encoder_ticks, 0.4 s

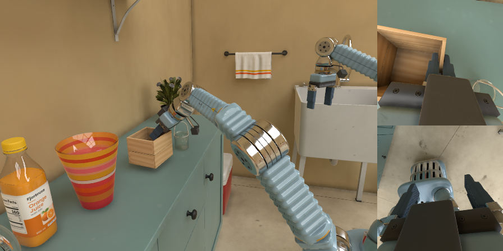R joints -13 12 16 61 -23 115 20, 424 -202 153, 0 0 -100, 0 -100 0, 94. L joints 38 13 46 76 -62 63 48, 599 447 91, 56 43 -71, 61 -79 0, 10. Torso joints 253. Camera -240 734 418, 85 -43 -32, -46 -89 -3
1905,2186,2232,2747,1785,3357,2279,94,2480,2202,2567,2916,1347,2765,2595,10,253

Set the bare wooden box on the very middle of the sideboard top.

1905,2186,2232,2747,1785,3357,2279,94,2474,2253,2529,2816,1322,2795,2575,0,254
